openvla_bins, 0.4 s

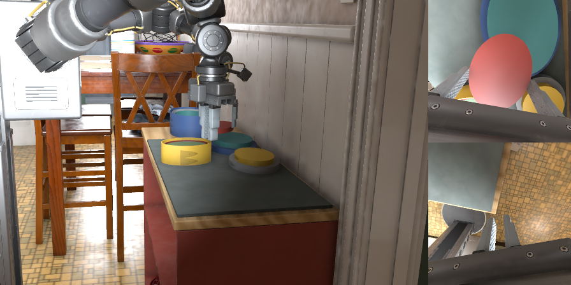R -10 -19 1127, -3 97 23, 62 20 -76, 15. L 13 -69 1723, -1 97 24, 94 10 -33, 105. Base. Camera 451, 2 -97 -23

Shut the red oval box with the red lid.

128 128 128 128 128 128 36 88 139 83 127 225 152 217 128 128 128
